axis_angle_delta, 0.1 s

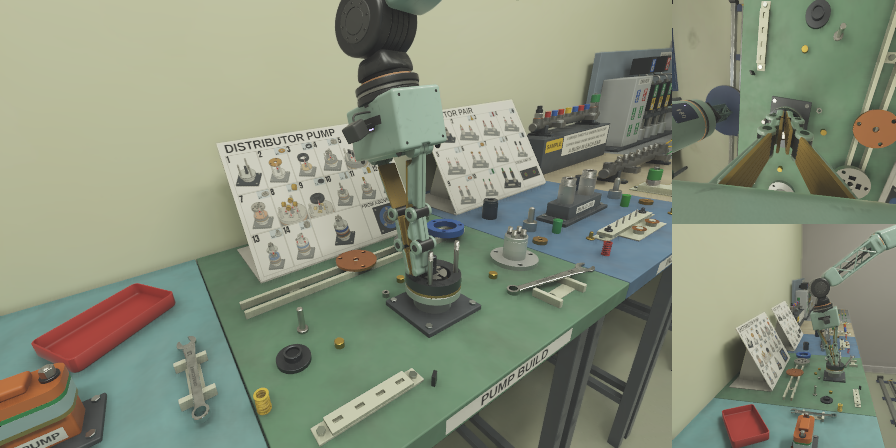R 658 -400 97, -15 20 -97, 60 -76 -25, 3. Base. Camera 695 54 344, 17 -91 -37, -99 -15 -9

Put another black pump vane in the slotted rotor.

position: 0.0 0.0 0.0; rotation: 0.35 0.94 0.00 0.5; gripper: 1.8
base: 0.0 0.0 0.0
